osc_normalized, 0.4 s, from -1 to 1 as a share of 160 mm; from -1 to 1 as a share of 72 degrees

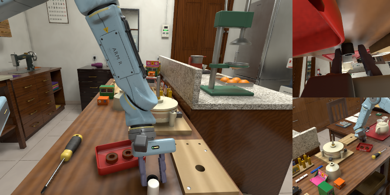R 485 -343 20, -19 -51 -84, 94 -35 0, 36. Base. Camera 323 -576 312, 53 79 -31, 84 -55 2

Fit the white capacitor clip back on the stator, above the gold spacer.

[0.010, -0.009, -0.010, 0.000, 0.000, 0.000, 0.19, 0.000, 0.000, 0.000]
